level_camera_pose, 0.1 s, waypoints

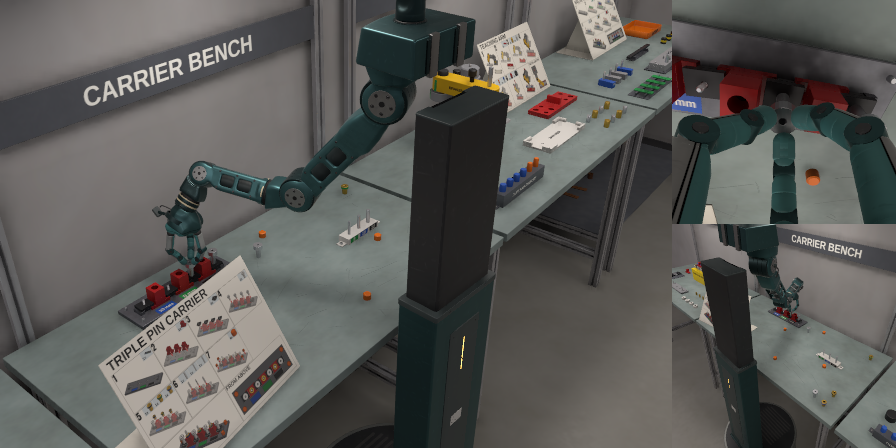R -403 1087 1622, 1 100 0, 86 -1 52, 14, tips 0 -16 152, 14 8 152, -13 8 152. Base. Camera 1174, -1 52 85, 100 1 0
R399772655501600500586499552014t500500500i500500500m500500500 B500500500

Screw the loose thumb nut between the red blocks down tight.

R399773655500600499600500494014t500500501i500499500m500500501
